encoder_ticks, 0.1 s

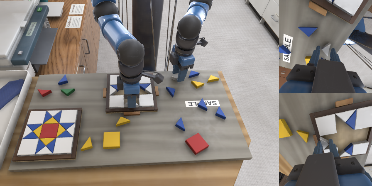R joints -19 14 94 0 -107 106, 492 -71 55, 0 0 -100, -100 -6 0, 26. L joints -20 -10 119 0 -110 -52, 349 117 46, 0 0 -100, -95 -30 0, 37. Torso joints 759. Base. Camera 957 -54 669, -63 2 -77, 0 100 2
1827,2203,3113,2047,830,3255,26,1819,1939,3401,2048,801,1454,37,759,0,0,2048

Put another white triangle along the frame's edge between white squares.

1828,2203,3097,2048,845,3252,22,1819,1937,3391,2048,814,1454,37,759,0,0,2048
